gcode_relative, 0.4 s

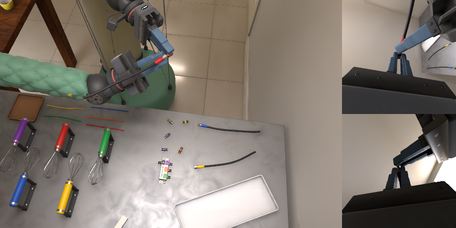R 668 -294 1213, 47 74 48, -73 2 69, 11. L 662 -266 1218, 98 -3 -21, -21 1 -98, 10. Camera 1066 -601 1814, -37 32 -87, 65 76 0

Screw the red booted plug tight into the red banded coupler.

T1 G91 G1 X-0.1 Y-0.2 Z3.3 A1.4 B37.7 C0.4 S7.7
T2 G91 G1 X0.0 Y0.0 Z0.0 A0.0 B0.0 C0.0 S0.3
